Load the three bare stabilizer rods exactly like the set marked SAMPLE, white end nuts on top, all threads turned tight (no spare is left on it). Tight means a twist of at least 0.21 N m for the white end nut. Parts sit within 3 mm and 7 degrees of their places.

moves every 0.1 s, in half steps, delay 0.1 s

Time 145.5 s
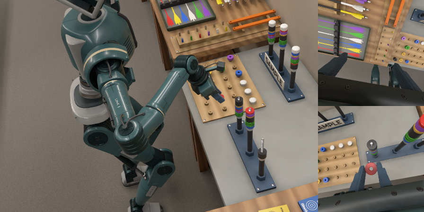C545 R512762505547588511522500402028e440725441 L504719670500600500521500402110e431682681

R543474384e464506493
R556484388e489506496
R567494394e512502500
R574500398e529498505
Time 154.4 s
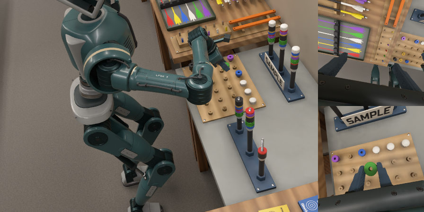C545 R523786571547588510521500402029e493734491 L504719670500600500521500402110e431682681

R517434385
R517436385
R517434385
R517436385e429476424
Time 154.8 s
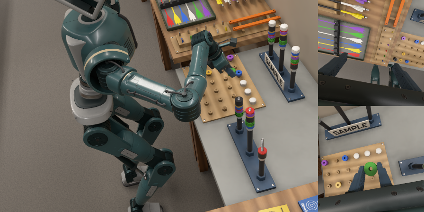C545 R527772546547588510521500402029e481727468 L504719670500600500521500402110e431683681

R517436385e426478431
R517434385e428482442
R517436385
R517436385498500498500
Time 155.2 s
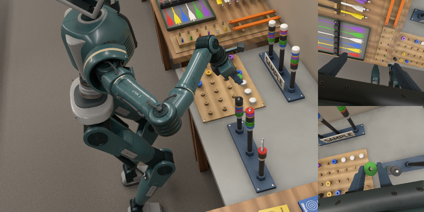C545 R530758521546588511521501402029e465723453 L504719670500600500521500402110e431682681

R517442385
R516450381
R517466377
R519484372
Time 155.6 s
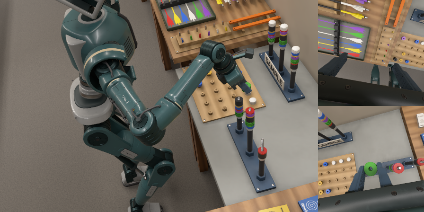C545 R534745496547588510522500402029e453723446 L504719670500600500521500402110e431682681

R520504370
R519520374
R516540391
R512554412
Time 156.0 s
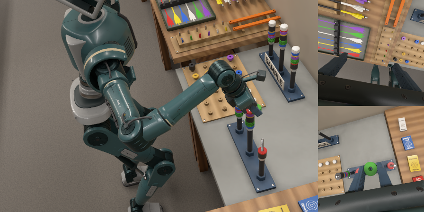C545 R537744472546588511522500402029e445724443 L504719670500600500521500402110e431682681

R508550444
R505536471
R502518489
hold
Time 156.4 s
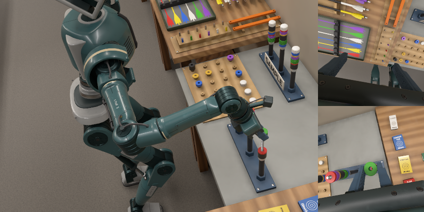C545 R539754455547588511522500402029e441725441 L504719670500600500521500402110e431682681

R500500500
hold
R500502500
R500506500
R500510500
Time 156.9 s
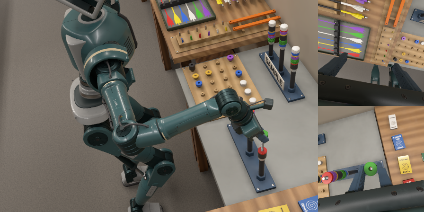C545 R539756454547588510521500402029e441725441 L504719670500600500521500402110e431682681

R500512500
R500518500
R498540500
R498568500
